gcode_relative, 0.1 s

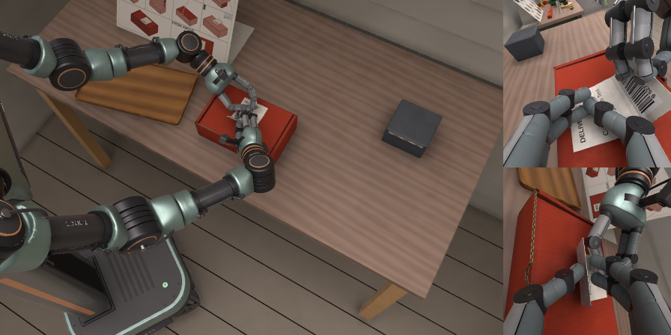R 581 8 895, 19 87 -46, 58 28 76, 5, tips 0 -11 145, 12 11 147, -12 11 146. L 630 50 877, 39 -78 -49, -92 -29 -27, 0, tips 0 4 144, 12 -4 146, -12 -6 145. Base. Camera 362 -607 2030, 15 39 -91, 88 -46 -6

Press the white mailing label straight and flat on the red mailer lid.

T1 G91 G1 X0.6 Y0.4 Z-1.6 A-1.8 B2.7 C0.0 S17.6
T1 M100 (thumb) 0.0 -1.4 0.0
